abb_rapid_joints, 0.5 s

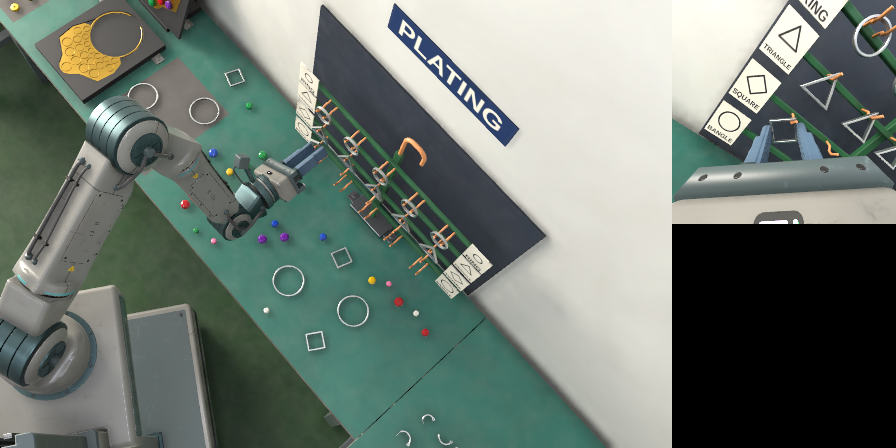R joints 40 57 -24 119 6 -82 -26, 367 -555 158, 50 -87 1, -62 -34 71, 36. Torso joints 502. Base. Camera -181 -359 1485, 28 -15 -95, -21 -97 9
MoveAbsJ [40.5,57.2,-24.1,119.0,6.0,-82.2,-25.8], vmax, fine, tool0;
g_MoveTo 35.7;
Set_torso [502.3];
Set_base [0.0,0.0,0.0];

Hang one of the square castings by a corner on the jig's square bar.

MoveAbsJ [40.4,57.3,-24.0,119.0,6.0,-81.8,-25.8], vmax, fine, tool0;
g_MoveTo 49.7;
Set_base [-0.1,0.0,0.0];
